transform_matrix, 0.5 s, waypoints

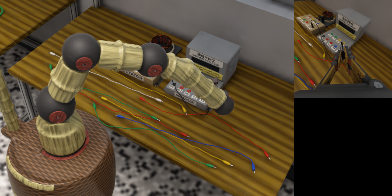R 677 -293 183, 67 43 -60, 65 -73 20, 10. Base. Camera -552 -735 1511, 57 37 -73, 55 -84 1
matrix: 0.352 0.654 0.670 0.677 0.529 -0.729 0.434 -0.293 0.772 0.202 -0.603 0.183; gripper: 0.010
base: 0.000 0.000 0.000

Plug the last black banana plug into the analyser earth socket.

matrix: 0.162 0.416 0.895 0.703 0.169 -0.905 0.390 -0.168 0.972 0.088 -0.217 0.200; gripper: 0.000
